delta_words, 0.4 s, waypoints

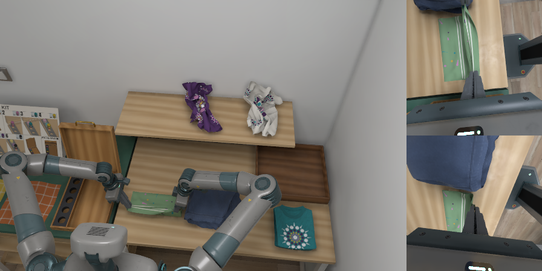R -144 1540 854, -27 96 0, -13 -4 -99, 3. L -371 1538 875, 26 96 -6, -7 -4 -100, 2. Base. Camera 1637, -1 76 64, 100 1 0

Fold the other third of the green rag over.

R right 4 down 1 away 29 tipnear 5 cw 16 tipleft 3 open 2 L right 2 down 1 away 29 tipnear 5 ccw 16 tipright 2 close 2 B500500500
